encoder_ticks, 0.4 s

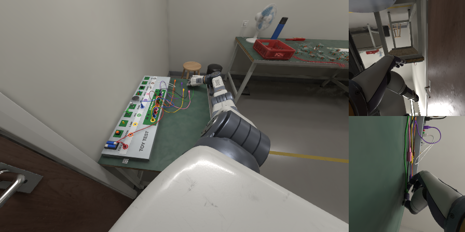R joints 17 58 34 29 95 -65 -145, 455 -820 753, 61 -50 -61, 68 72 9, 0, tips 17 34 106, 19 56 108, 7 44 71, -10 40 62, -21 40 56. L joints -41 13 11 53 144 -107 56, 92 278 595, 68 -20 70, -24 85 47, 96, tips 15 12 123, 21 -106 124, 4 -106 125, -13 -107 122, -28 -104 102. Torso joints 581. Base. Head -55 48. Camera 95 -64 1290, 38 -55 -75, -82 -57 0
2244,2710,2435,2377,3129,1305,398,0,17,34,106,19,56,108,7,44,71,-10,40,62,-21,40,56,1583,2196,2174,2652,3689,835,2688,96,15,12,123,21,-106,124,4,-106,125,-13,-107,122,-28,-104,102,581,0,0,2048,1422,2598

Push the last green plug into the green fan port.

2250,2710,2432,2369,3128,1304,393,0,18,43,102,20,47,103,7,44,66,-10,40,58,-21,40,53,1582,2195,2175,2655,3689,836,2689,96,15,12,123,21,-106,124,4,-106,125,-13,-107,122,-28,-104,102,581,0,0,2048,1424,2598
